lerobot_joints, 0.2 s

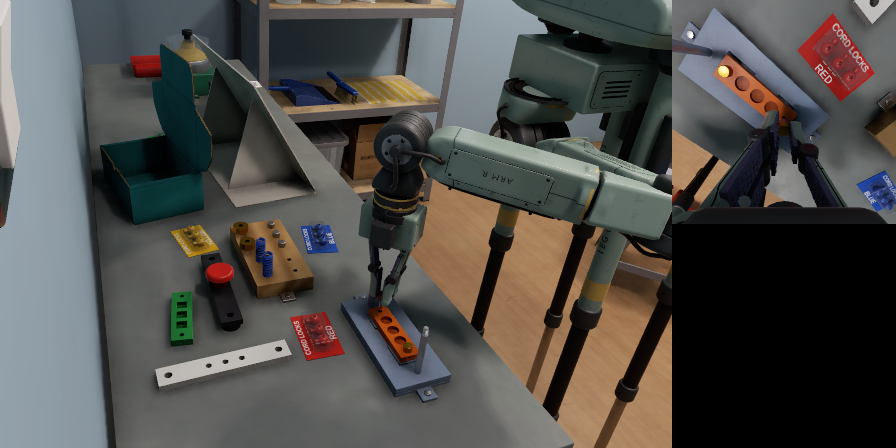R joints -88 98 77 128 76 95 95, 563 139 75, 0 0 -100, 68 -73 0, 11. Torso joints 568. Base. Camera 920 764 611, -34 -79 -51, -93 35 7
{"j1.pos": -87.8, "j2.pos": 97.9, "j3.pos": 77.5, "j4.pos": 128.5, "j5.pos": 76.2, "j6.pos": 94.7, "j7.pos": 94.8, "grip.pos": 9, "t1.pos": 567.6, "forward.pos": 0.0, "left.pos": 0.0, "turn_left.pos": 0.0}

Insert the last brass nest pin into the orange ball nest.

{"j1.pos": -87.8, "j2.pos": 97.5, "j3.pos": 78.2, "j4.pos": 128.7, "j5.pos": 76.8, "j6.pos": 94.4, "j7.pos": 94.8, "grip.pos": 0, "t1.pos": 567.6, "forward.pos": -0.1, "left.pos": 0.0, "turn_left.pos": 0.0}
